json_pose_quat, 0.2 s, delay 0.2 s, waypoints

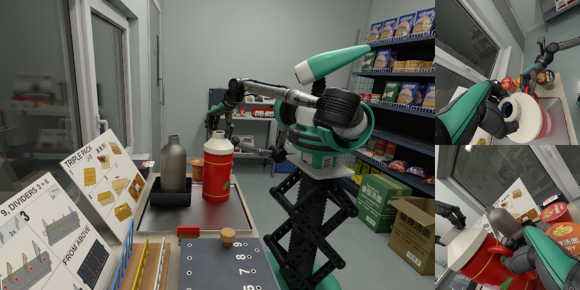R 466 -45 159, 12 98 -13, 99 -12 0, 5, tips 15 37 124, 21 56 125, 4 56 125, -12 57 122, -28 59 109. L 474 43 289, 1 1 -100, -44 90 1, 50, tips 16 -15 124, 20 -80 125, 3 -81 125, -13 -72 121, -28 -75 109. Base. Camera 702 979 519, -22 -93 -28, -98 21 6
{"right": {"position": [0.466, -0.045, 0.159], "rotation": [0.437, -0.562, -0.499, -0.495], "gripper": 0.005, "thumb": [0.015, 0.037, 0.124], "index": [0.021, 0.056, 0.125], "middle": [0.004, 0.056, 0.125], "ring": [-0.012, 0.057, 0.122], "little": [-0.028, 0.059, 0.109]}, "left": {"position": [0.474, 0.043, 0.289], "rotation": [0.004, -0.226, 0.974, 0.005], "gripper": 0.050, "thumb": [0.016, -0.015, 0.124], "index": [0.020, -0.080, 0.125], "middle": [0.003, -0.081, 0.125], "ring": [-0.013, -0.072, 0.121], "little": [-0.028, -0.075, 0.109]}, "base": [0.000, 0.000, 0.000]}

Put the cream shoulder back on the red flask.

{"right": {"position": [0.467, -0.045, 0.159], "rotation": [0.437, -0.562, -0.498, -0.495], "gripper": 0.002, "thumb": [0.016, 0.039, 0.124], "ring": [-0.013, 0.058, 0.122]}, "left": {"position": [0.475, 0.046, 0.285], "rotation": [-0.001, 0.197, 0.980, 0.000], "gripper": 0.036, "thumb": [0.017, -0.056, 0.111], "index": [0.020, -0.053, 0.119], "middle": [0.005, -0.066, 0.122], "ring": [-0.012, -0.070, 0.121]}}
